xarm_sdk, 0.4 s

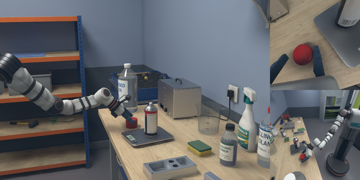R 575 -447 45, 41 -57 -71, -81 -59 0, 96. Camera -663 -1186 577, 84 49 -24, 50 -87 -2
arm.set_servo_cartesian([575.0, -446.7, 45.1, 179.7, -44.8, -53.9])
arm.set_gripper_position(848)

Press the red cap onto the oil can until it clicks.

arm.set_servo_cartesian([584.3, -446.4, 24.4, 179.9, -44.8, -53.8])
arm.set_gripper_position(510)
